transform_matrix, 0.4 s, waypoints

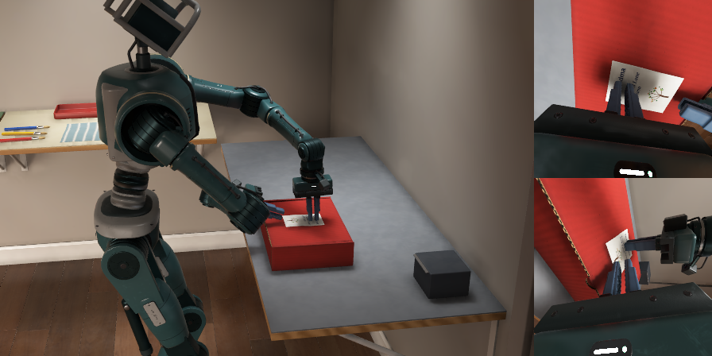R 388 0 103, 94 1 -35, 35 0 94, 8. L 492 4 87, 5 0 -100, -100 -1 -5, 8. Base. Camera 122 -1897 996, 11 92 -38, 99 -12 -1
right matrix: -0.006 0.350 0.937 0.388 1.000 -0.004 0.008 0.000 0.006 0.937 -0.350 0.103; gripper: 0.008
left matrix: 0.005 -0.999 0.049 0.492 -1.000 -0.005 0.003 0.004 -0.003 -0.049 -0.999 0.087; gripper: 0.008
base: 0.000 0.000 0.000

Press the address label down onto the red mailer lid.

right matrix: -0.006 0.352 0.936 0.361 1.000 -0.004 0.008 -0.044 0.007 0.936 -0.352 0.118; gripper: 0.009
left matrix: 0.005 -0.999 0.049 0.472 -1.000 -0.005 0.002 0.004 -0.002 -0.049 -0.999 0.097; gripper: 0.009
